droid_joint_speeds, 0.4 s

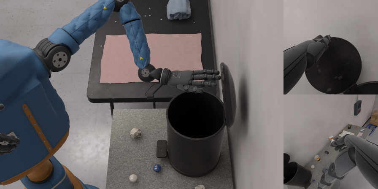R joints 126 39 -59 126 102 -90 136, 288 -43 810, 9 74 -67, 94 -29 -19, 96, tips 17 -13 122, 29 106 124, 6 107 125, -18 107 121. L joints 14 104 -49 121 -26 -62 131, 449 590 490, 66 39 -64, -55 -33 -77, 29, tips 57 -103 74, 33 -143 97, 6 -155 99, -22 -144 96. Torso joints 712. Camera 999 -115 1689, -47 36 -80, 68 73 -7

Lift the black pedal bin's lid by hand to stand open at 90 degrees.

[0.00, 0.00, 0.00, 0.00, 0.00, 0.00, 0.00, 0.00, 0.000, 0.000, 0.000, 0.000, 0.000, 0.000, 0.000, 0.000, 0.000, 0.000, 0.000, 0.000, 0.04, -0.19, 0.18, -0.31, 0.11, 0.21, -0.21, 0.71, 0.000, 0.000, 0.000, 0.000, 0.000, 0.000, 0.000, 0.003, 0.004, 0.000, 0.000, 0.000, 0.000]
